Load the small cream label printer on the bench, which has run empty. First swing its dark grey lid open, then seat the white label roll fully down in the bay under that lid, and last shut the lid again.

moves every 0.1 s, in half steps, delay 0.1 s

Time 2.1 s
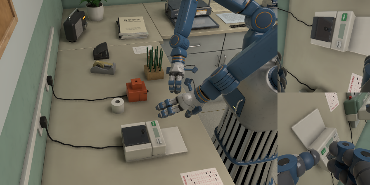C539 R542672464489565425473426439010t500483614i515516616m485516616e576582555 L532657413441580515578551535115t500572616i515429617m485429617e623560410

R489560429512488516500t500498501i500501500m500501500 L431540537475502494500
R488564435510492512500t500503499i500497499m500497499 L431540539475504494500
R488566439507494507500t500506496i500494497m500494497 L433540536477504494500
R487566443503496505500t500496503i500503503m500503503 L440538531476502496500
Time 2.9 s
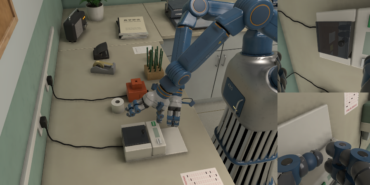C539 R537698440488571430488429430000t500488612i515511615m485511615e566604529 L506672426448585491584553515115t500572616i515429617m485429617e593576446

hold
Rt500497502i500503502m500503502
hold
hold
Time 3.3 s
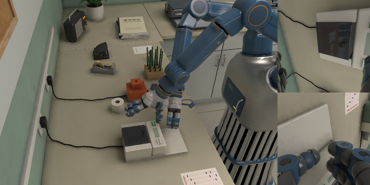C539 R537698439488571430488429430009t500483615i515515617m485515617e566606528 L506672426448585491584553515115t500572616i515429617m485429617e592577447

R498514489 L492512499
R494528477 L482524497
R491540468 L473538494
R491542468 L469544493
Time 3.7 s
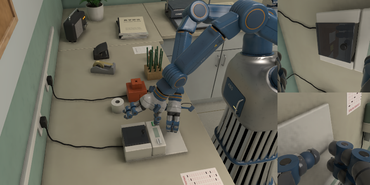C539 R536702436488571430488429430010t500483616i515516617m485516617e565609525 L503676426448585491584553515115t500572616i515429617m485429617e590580447

R496540477 L468544495
R497536491 L472538497
R500532498 L480526499
R502536500t500498501 L486514498500500502500
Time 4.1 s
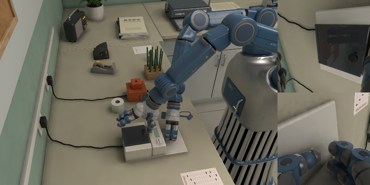C539 R535709432488571430488429430007t500485615i515516617m485516617e566617519 L497685425448585491584553515115t500572616i515429617m485429617e585591446

R506542499 L485508495
R509546497t500494503 L479506494
R509546497t500491503 L475506494
Rt500489504 L471504491
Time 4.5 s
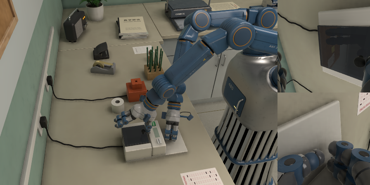C539 R535710433487573433488431428003t500490613i515516617m485516617e566616517 L494685425448585490584553515115t500575614i515429617m485429617e583596446

Rt500487504 L469504491t500495503
Rt500485505 L469502493
Rt500484505 L471502493t500489506
Rt500483505 L473500494t500486508
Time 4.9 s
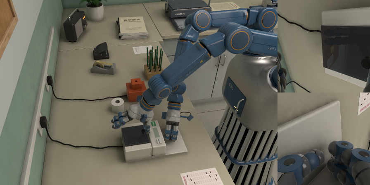C539 R535710432487573433489432428004t500489614i515516617m485516617e566616516 L492685424450586491585551516115t500581610i515429617m485429617e582600447

Rt500483505 L475494494t500483510
Rt500482505 L477488494t500480511
Rt500482505 L477484494t500478512
Rt500481505 L477482494t500477512
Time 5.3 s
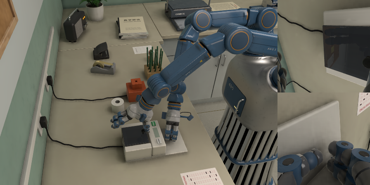C539 R535710432487573433489431428006t500487614i515516617m485516617e566616516 L491684424450586491585550516115t500581610i515429617m485429617e582600447

Rt500480505 L483486495t500476512
Rt500480505 L485486495t500476510
Rt500479505 L483474495498500512500t500478509
Rt500479505 L481458493497500516500
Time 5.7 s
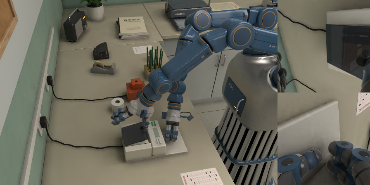C539 R535710432487572432489431428007t500486614i515516617m485516617e566616516 L492679424450586491585551516115t500573615i515429617m485429617e583597447

R508548501t500478505 L473450494494502521500t500481507
L463448492494502525500
Rt500478505 L455454489495500528500t500488504
Rt500477505 L449458488495500530500t500490503
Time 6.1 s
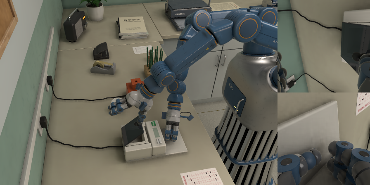C539 R535709432487572432489431428008t500485614i515516617m485516617e566616516 L489667424440580489578561514114t500565619i515429617m485429617e586589447

L443468487493500531500t500492503
Rt500477506 L437478486493500529500t500495502
Rt500476506 L436492485496500526500t500498500
L436500485496500522500t500504499
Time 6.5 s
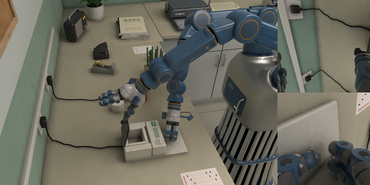C539 R535709432487572432489431429008t500485615i515516617m485516617e566616516 L479658422427567487566574512107t500558621i515429617m485429617e586589445

L441504486497500516500t500508497
Rt500475506 L451504490498502512500t500510496
L469492493t500510496
Rt500474506 L483476495t500508496
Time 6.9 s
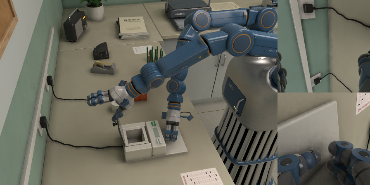C539 R535709431487572432489431429008t500485615i515516617m485516617e566616517 L468657420421559486558580511113t500565619i515429617m485429617e582600443

L488470498
L490476498
Rt500473506 L492488497
Lt500501500
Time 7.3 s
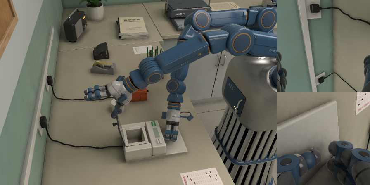C539 R535709431487572432489431429008t500485615i515516617m485516617e566616517 L467651420420559486558581510115t500571616i515429617m485429617e582599443

Rt500472506
hold
Rt500472507
Rt500471507
L492506497
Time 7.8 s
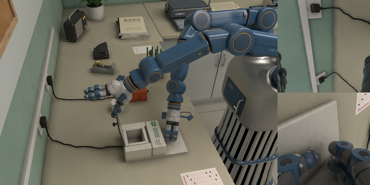C539 R535709432487572432489431429008t500485615i515516617m485516617e566616517 L467651420420559486558581510115t500572616i515429617m485429617e582599443

Rt500470507 L490508496
L491510494
Rt500469506
hold
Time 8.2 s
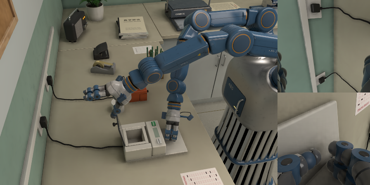C539 R535709432487572432489430429008t500485615i515516617m485516617e566616517 L466651419420559486558581510115t500572616i515429617m485429617e582601443

hold
R508528503t500465505i500503500m500503500 L507508485510490500500t500498500i500504500m500504500
R507502507t500461503i500509500m500509500 L521510473520482501500t500491500i500509500m500509500
R504470513494504497500t500458500i500514500m500514500 L530508466524478502500t500488500i500512500m500512500
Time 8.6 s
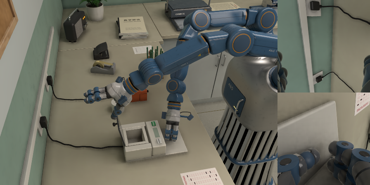C539 R535709431487572431489430429013t500481616i515517617m485517617e566616517 L468652417421559485557580517115t500570616i515432618m485432618e582600443

R496444522493510495500t500460496i500518500m500518500 L534504467526478502500t500489500i500511500m500511500
R484436526489518492500t500467493i500520500m500520500 L535504469528478503500t500489499i500511499m500511499
R475440526487526492500t500487496i500520500m500520500 L536506465526478500500t500489500i500511500m500511500
R473456530485530490500t500500499i500520500m500520500 L536508465526476500500t500489500i500511500m500511500
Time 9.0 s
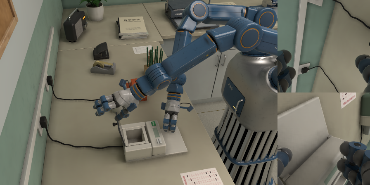C539 R533697436484569429479427434073t500439614i515535618m485535618e565609526 L475654410422561484550576542088t500556616i515446618m485446618e586591438

R471468532486532488500t500502502i500520500m500520500e494538584 L536508467528476503500t500489500i500512500m500512500
R471472530486532488500t500502502e497554581 L534506467528478503500t500489500i500512500m500512500
R473474528485532490500e502554573 L534506465526478500500t500489500i500512500m500512500
R471474528485532490500e504552561 L536506465526478500500t500491500i500508500m500508500
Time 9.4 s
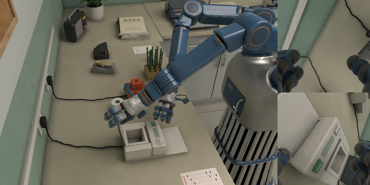C539 R527690442472563428458424450092t500440615i515555618m485555618e564615542 L482655403424563483540565565063t500544616i515458618m485458618e589586432

R471476530485532490500 L536506467528476503500t500494499i500505499m500505499
R471480530485532490500 L536506465528476503500t500498500i500502500m500502500
R471482528485532490500 L536508465526478500500t500496499i500503499m500503499
R471486528485532490500 L534506465526478500500t500489497i500509498m500509498
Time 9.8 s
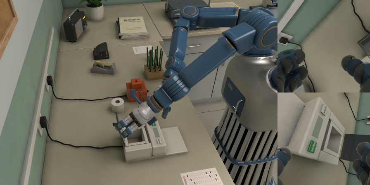C539 R520685448460559430442424470094t500441616i515557618m485557618e565625554 L490656395426565483526550583051t500537616i515464617m485464617e593582426

R471488530485530490500 L534506465528478503500t500498500i500502500m500502500
R471490530485532490500e514546525 L536506465528478503500t500492498i500506499m500506499
R471490528485532490500e514548516 L536506465526476500500t500503501i500498501m500498501
R471494528486532488500e514544512 L536506467526476500500e515490484
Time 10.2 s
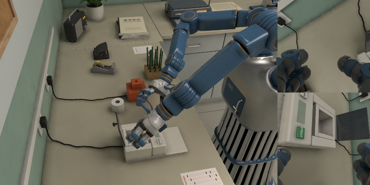C539 R513682455448555435431428494094t500441616i515557618m485557618e568635561 L498658388428567485510532594039t500530615i515469617m485469617e598580419

R471496530485532490500e513540508 L536506467526478502500e516492478
R471498530487532490500e511538506 L536506465528478503500e518494477
R471498528487532490500 L534506465528478503500e518494479
R471500528486532488500 L531506469524480500500e513496482
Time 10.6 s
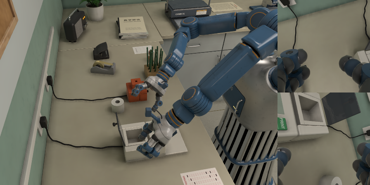C539 R507681461438554443426435518094t500441616i515557618m485557618e571643563 L505659380429569486492512599044t500534616i515467617m485467617e602578414

R471500530485532490500 L526504476518482501500e512496486
R473504530487532490500 L516502486512490500500e508498491
R473504528485532490500 Le500500498
R471504528485532490500 L500500500500500500500
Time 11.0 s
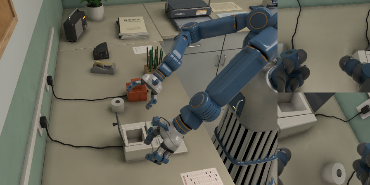C539 R500682467431555453428445542094t500441616i515557618m485557618e573650562 L510660376430571488482500598045t500534616i515467617m485467617e604577411

R471508530488532488500
R471506528488530488500
R471506528487530490500
R471506528485532490500
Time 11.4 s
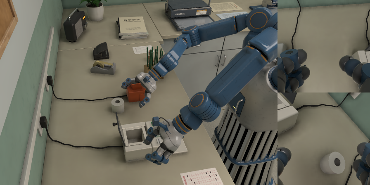C539 R494683473426557464436456563094t500441616i515557618m485557618e573654560 L510660376430571488482500598045t500534616i515467617m485467617e604577411

R471506528485532490500e494498485
R471504530487532490500e490490484
R471506530487532490500
R471506528486532488500
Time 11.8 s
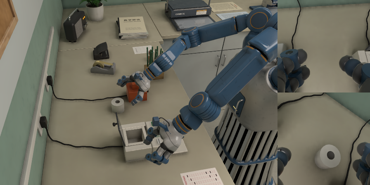C539 R487685480424560477451469581094t500441616i515557618m485557618e573654556 L510660376430571488482500598045t500534616i515467617m485467617e604577411

R471506528486532488500e491490478
R473506526487530490500e489482482
R478504523491524492500e490484484
R488502514495514495500
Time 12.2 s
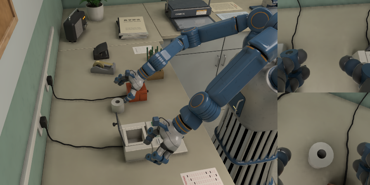C539 R481686485425565488469481593094t500441616i515557618m485557618e571652552 L510660376430571488482500598045t500534616i515467617m485467617e604577411

hold
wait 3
L502498500
L504496501
L506494501
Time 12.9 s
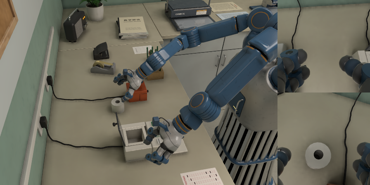C539 R479687486426566490472483595094t500441616i515557618m485557618e570651551 L510660376430571488482500598045t500534616i515467617m485467617e604577411

L506496501
hold
hold
R492512499t500503501i500499500m500499500
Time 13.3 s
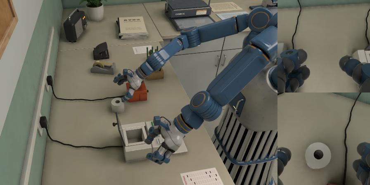C539 R480687486426566490472483595094t500441616i515557618m485557618e570651551 L511660376430571488482500598045t500534616i515467617m485467617e605576411

R485528495t500508501i500493500m500493500
R479544491t500512500i500489500m500489500
R477552490t500511500i500489500m500489500 L500498500
R485552493t500511500i500489500m500489500e496502473
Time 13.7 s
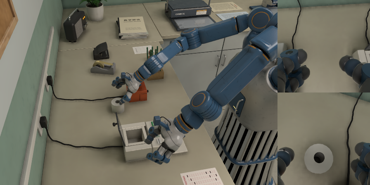C539 R476692485426566490472483595082t500447616i515552618m485552618e570652547 L511660376430571488482500598045t500534616i515467617m485467617e605576411

R492542497t500511500i500488500m500488500
R496532501t500511500i500488500m500488500
R500526500t500503499i500497499m500497499
Rt500510497i500493498m500492498
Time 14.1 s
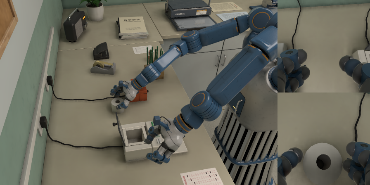C539 R474702484425566490472483595058t500459616i515540618m485540618e570653542 L511660376430571488482500598045t500534616i515467617m485467617e605576411

R502510500t500518494i500488496m499484496
Rt500522492i500484496m499480495
Rt500519493m499479494
Rt500519493i500491497m500475493
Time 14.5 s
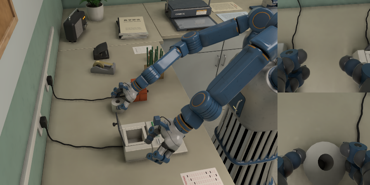C539 R474704484425566490472483594048t500464615i515529615m485542617e570654541 L511660376430571488482500598045t500534616i515467617m485467617e605576411

Rt500515495i500496499m500476494
Rt500513496i500500501m501478495
Rt500511497i500503502m501480496
Rt500509498i500504502m501481497
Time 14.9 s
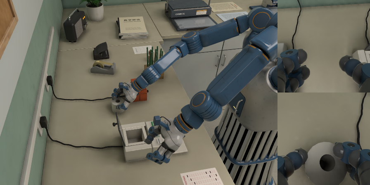C539 R474704484425566490472483594044t500466614i515522613m484543617e570654541 L511660376430571488482500598045t500534616i515467617m485467617e605576411

R502498502t500508498i500504501m500482497
R504480503t500508498i500504501m500483497
R506454503t500507499m500482497
R512428500m502481496
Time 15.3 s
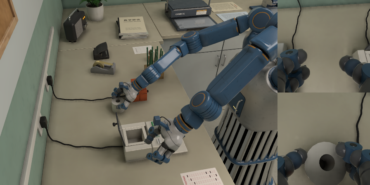C539 R474702484426566490472483594047t500465615i515526615m483543618e570653542 L511660376430571488482500598045t500534616i515467617m485467617e605576411

R517412495t500508498m503482496e494470527
R520410479
R523420457500498500500m503484497
R526438429500496500500t500508498i500501500
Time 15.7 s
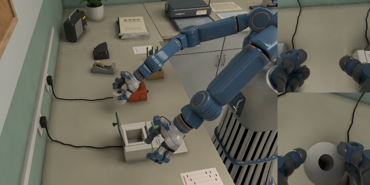C539 R477685483426566490472483595048t500464616i515527615m483542618e568647547 L511659376430571488482500598045t500534616i515467617m485467617e605576411

R529458409500496500500m503484497e491482444
R533476398500496500500e495492430
R535486396500496500500e498492425
R539494399500496500500e502492425
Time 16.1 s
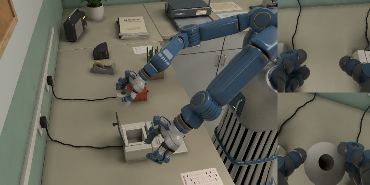C539 R484676464426566488469483594048t500464616i515528615m483542618e566642536 L511660376430571488482500598045t500534616i515467617m485467617e605576411

R541500399500494500500t500509497m504483496e508498426
R538508405500494500500
R533512410
R524518417500496502500
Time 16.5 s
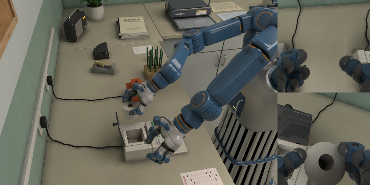C539 R492676443427566485466483592048t500464615i515528615m484542618e568641520 L511660376430571488482500598045t500534616i515467617m485467617e605576411

R516520426t500510498i500498500m502482496
R509520443500496500500m502481496
R507516459t500511497
R504510478t500510497m503482496
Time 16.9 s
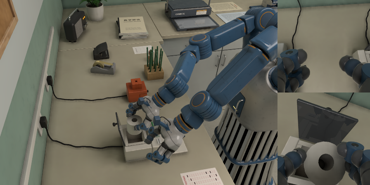C539 R496680427427566483464483592048t500464616i515527615m484542618e573640504 L511660376430571488482500598045t500534616i515467617m485467617e605576411

Ri500501500m503484497
Rt500509498m503485497
Rt500508498i500502500
Rm503484496
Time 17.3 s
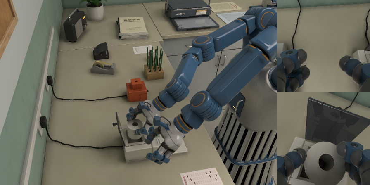C539 R496682424427566483463483591048t500464615i515527615m484542618e574640500 L511660376430571488482500598045t500534616i515467617m485467617e605576411

Rm503483496
R502496500
hold
Rt500510498i500499500m503482496
R500498500
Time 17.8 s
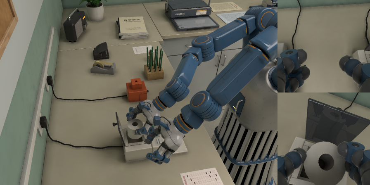C539 R497682424427566483463483591049t500464616i515528615m485542618e574640501 L511660376430571488482500598045t500534616i515467617m485467617e605576411

hold
hold
R502510498t500509497m502484496
R503522496t500508498i500501500m502485497
R503528496
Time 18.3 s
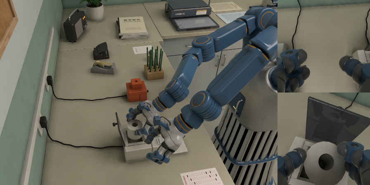C539 R496683424427566483463483591048t500464616i515527615m485542618e575640500 L511660376430571488482500598045t500534616i515467617m485467617e605576411

R502530498m503484496
R500528500
R500526500
R502526500
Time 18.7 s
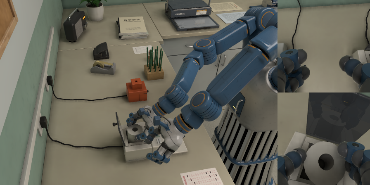C539 R496690423427566483463483591049t500464616i515528615m485542618e576642498 L511660376430571488482500598045t500534616i515467617m485467617e605576411

R502524500
R500512500
R502502500i500499500m502483496
hold
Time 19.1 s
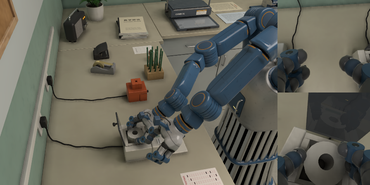C539 R496694423427566483463483591049t500464616i515528615m485542618e578644496 L511660376430571488482500598045t500534616i515467617m485467617e605576411

hold
Rt500507498m502487497
Rt500502500m501495500
Rt500499500i500501500m500501500
Rt500499500i500502500m500501500
R500500500t500498500i500503500m500502500
Rt500498500i500504500m500502500
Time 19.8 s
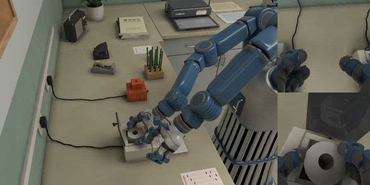C539 R497694423427566483463483591051t500462616i515528615m485544618e578644497 L511660376430571488482500598045t500534616i515467617m485467617e605576411

Rt500494500i500510501m500505500
Rt500494500i500512502m500504500
Rt500495500i500511502m500501500
Rt500496500m500498499
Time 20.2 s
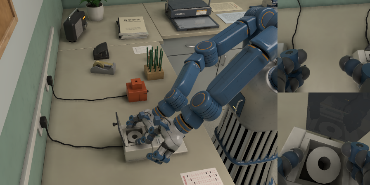C539 R496694423427566483463483591060t500458616i515536616m485547618e578644496 L511660376430571488482500598045t500534616i515467617m485467617e605576411

Rt500496499m500496499
Rt500497500i500502500
Rt500497500m500498500
Ri500501500
hold
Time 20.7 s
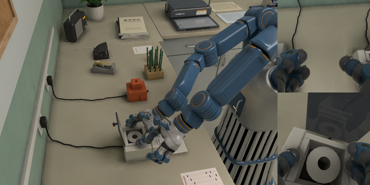C539 R496694423427566483463483591066t500454616i515543617m485544617e578644497 L511660376430571488482500598045t500534616i515467617m485467617e605576411

R502496500 L499500504
R502478500 L485500518
R499454504t500500501 L468502535
R499434520t500501500 L451502555
R499426542500498500500t500502500 L440504567
